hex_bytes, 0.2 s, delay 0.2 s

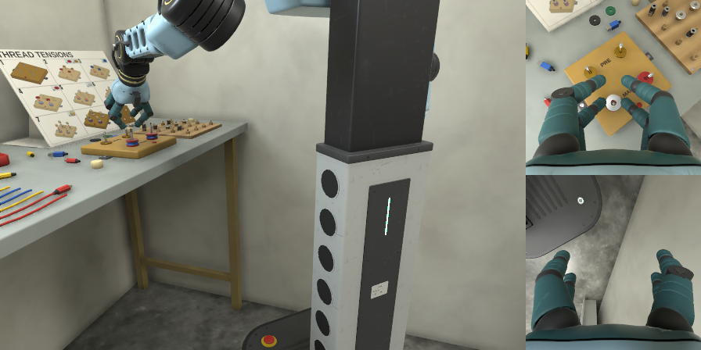R 356 548 1036, -8 98 20, 1 -20 98, 112, tips 19 -66 131, 19 66 131, -19 66 131, -19 -66 131. L -347 144 911, -36 76 54, 83 0 56, 19, tips 19 18 131, 19 -18 131, -19 -18 131, -19 19 131. Base. Camera 1076, 0 31 95, 100 1 0

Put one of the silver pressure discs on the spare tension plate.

8008008008008008000008008008008008008008008008008008008007E680381C800800800D2B800800800800800800800800800800800800800800800
